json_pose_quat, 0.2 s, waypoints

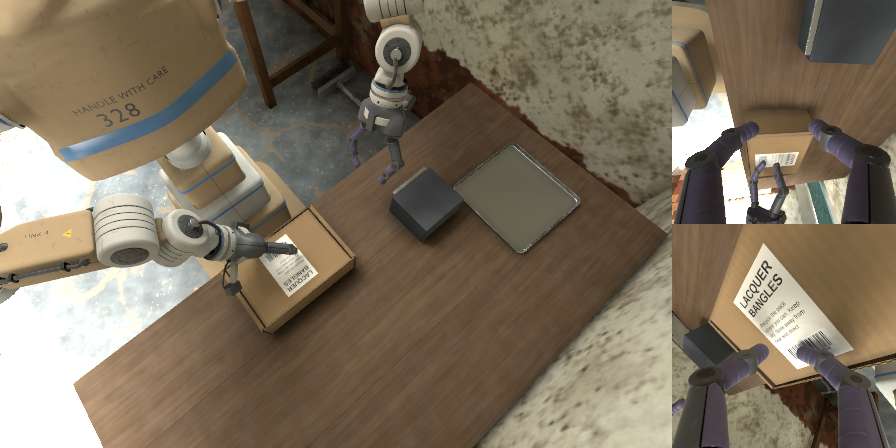R 465 25 921, 18 50 -85, -69 -55 -47, 28, tips 0 -24 146, 0 21 146. L 466 257 990, 19 -35 -92, 98 16 15, 50, tips 0 34 146, 0 -33 147. Base. Camera 705 -1 1585, -30 21 -93, 63 77 -3
{"right": {"position": [0.465, 0.025, 0.921], "rotation": [0.274, -0.881, 0.385, 0.019], "gripper": 0.028, "thumb": [0.000, -0.024, 0.146], "index": [0.000, 0.021, 0.146]}, "left": {"position": [0.466, 0.257, 0.990], "rotation": [0.191, 0.646, 0.736, -0.068], "gripper": 0.050, "thumb": [0.000, 0.034, 0.146], "index": [0.000, -0.033, 0.147]}, "base": [0.000, 0.000, 0.000]}

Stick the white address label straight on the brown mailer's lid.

{"right": {"position": [0.466, 0.024, 0.935], "rotation": [0.275, -0.881, 0.384, 0.018], "gripper": 0.035, "index": [0.000, 0.029, 0.149]}, "left": {"gripper": 0.051}}
